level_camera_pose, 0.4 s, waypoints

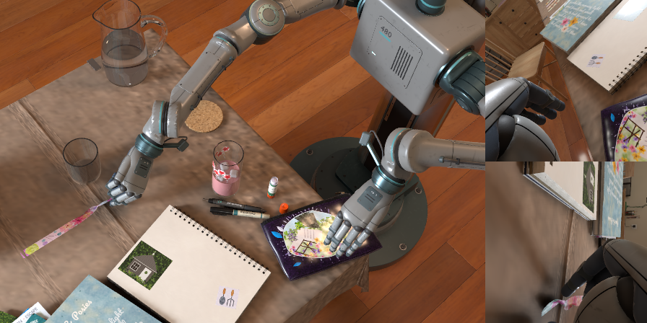R -203 1322 724, -67 74 0, 1 1 -100, 14, tips 15 24 122, 15 71 123, 6 36 87, -9 32 78, -19 32 71. L 296 1182 589, 0 100 0, 70 0 72, 93, tips 15 10 122, 21 -103 119, 4 -105 123, -13 -106 119, -28 -102 98. Camera 1340, 6 85 53, 100 -7 0
R449831431433574500501501400014t500500500i500500500m500500500r500500500l500500500 L574796397500600500570500572093t500500500i500500500m500500500r500500500l500500500

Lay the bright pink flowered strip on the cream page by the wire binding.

R449833431433574500501501400014i501500500
